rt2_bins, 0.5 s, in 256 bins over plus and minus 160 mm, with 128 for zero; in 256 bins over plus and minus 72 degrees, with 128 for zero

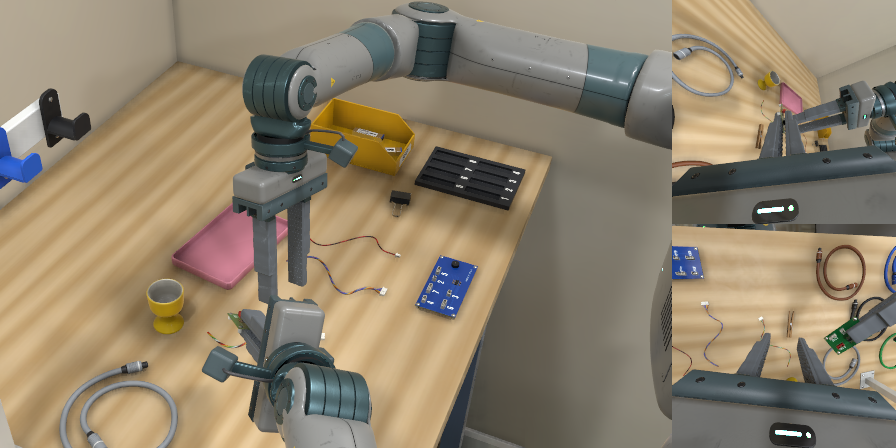R 587 22 112, -9 23 -97, 36 91 18, 50. L 589 136 149, 52 -72 -46, -1 -54 84, 6. Camera 339 811 886, 17 -76 -63, -97 -26 4

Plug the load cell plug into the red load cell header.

0 108 117 69 111 121 172 155 133 131 126 139 109 119 255
